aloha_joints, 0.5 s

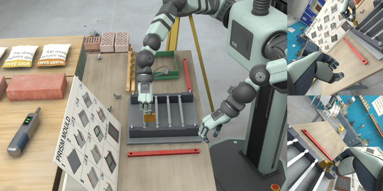R joints 118 -4 39 66 4 -27 -53, 592 94 118, 3 4 -100, 43 90 5, 0, tips 12 32 104, 14 45 105, 5 38 53, -8 36 48. L joints 168 57 8 122 36 -2 -51, 467 329 148, 1 0 -100, -98 19 -1, 22, tips 13 -22 105, 17 -57 105, 3 -56 105, -11 -57 102. Torso joints 721. Base. Camera 996 1094 1065, -28 -73 -63, -92 40 -5
[2.938, 0.991, 0.139, 2.125, 0.625, -0.031, -0.889, 0.27, 0.013, -0.022, 0.105, 0.017, -0.057, 0.105, 0.003, -0.056, 0.105, -0.011, -0.057, 0.102, 2.051, -0.063, 0.686, 1.159, 0.071, -0.476, -0.920, 0.00, 0.012, 0.032, 0.104, 0.014, 0.045, 0.105, 0.005, 0.038, 0.053, -0.008, 0.036, 0.048, 0.721, 0.000, 0.000, 0.000]

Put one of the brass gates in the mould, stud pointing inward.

[2.938, 0.991, 0.139, 2.124, 0.625, -0.032, -0.890, 0.27, 0.012, -0.022, 0.105, 0.017, -0.057, 0.105, 0.003, -0.056, 0.105, -0.011, -0.057, 0.102, 2.026, -0.079, 0.683, 1.138, 0.083, -0.477, -0.901, 0.00, 0.015, 0.041, 0.101, 0.015, 0.035, 0.101, 0.005, 0.038, 0.053, -0.008, 0.036, 0.047, 0.721, 0.000, 0.000, 0.000]
